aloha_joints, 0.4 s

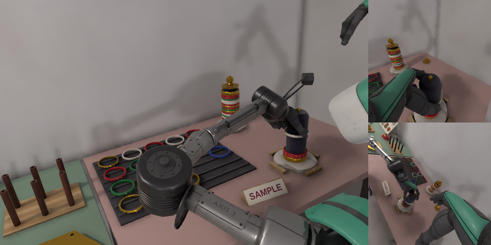R joints 158 51 -64 92 -68 112 -154, 420 -198 365, 0 -1 -100, 87 50 -1, 96, tips 15 -12 123, 21 106 124, 4 106 125, -13 107 122, -28 104 102. L joints 134 41 -89 116 88 -46 75, 520 -82 121, -16 -58 -80, -93 36 -7, 66, tips 18 -12 126, 24 -97 126, 4 -89 126, -10 -40 66, -21 -39 59. Torso joints 55. Base. Camera -43 504 507, 84 -35 -41, -41 -91 -9
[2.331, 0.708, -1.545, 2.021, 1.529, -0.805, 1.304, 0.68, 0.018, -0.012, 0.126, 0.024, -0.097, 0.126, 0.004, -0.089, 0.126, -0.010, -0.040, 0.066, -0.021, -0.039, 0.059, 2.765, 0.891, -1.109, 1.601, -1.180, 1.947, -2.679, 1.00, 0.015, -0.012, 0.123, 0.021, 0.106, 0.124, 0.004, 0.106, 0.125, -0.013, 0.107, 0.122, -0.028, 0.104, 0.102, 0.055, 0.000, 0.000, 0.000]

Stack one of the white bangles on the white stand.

[2.242, 0.724, -1.607, 2.076, 1.375, -0.737, 1.371, 0.53, 0.018, -0.017, 0.126, 0.024, -0.097, 0.126, 0.004, -0.085, 0.125, -0.010, -0.041, 0.066, -0.021, -0.039, 0.059, 2.762, 0.893, -1.110, 1.604, -1.179, 1.945, -2.679, 1.00, 0.015, -0.012, 0.123, 0.021, 0.106, 0.124, 0.004, 0.106, 0.125, -0.013, 0.107, 0.122, -0.028, 0.104, 0.102, 0.056, 0.000, 0.000, 0.000]
